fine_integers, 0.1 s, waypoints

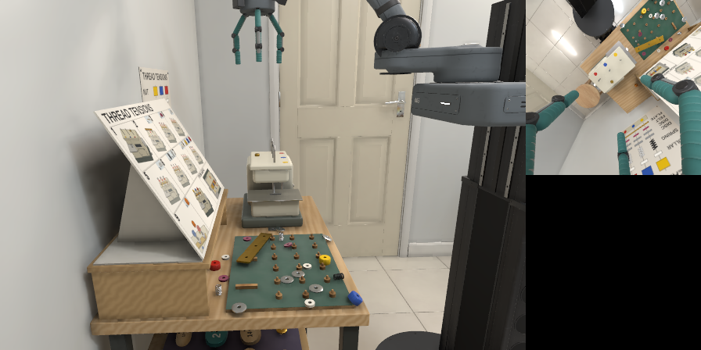R 549 -221 466, 0 0 -100, 0 100 0, 128. Base. Camera 561 832 413, -2 -96 -26, -100 2 -2
54905,-22136,46622,-6,-31411,-1,12800,0,0,0

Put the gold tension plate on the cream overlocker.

54892,-21846,46172,-1,-31416,0,12800,-1,0,0
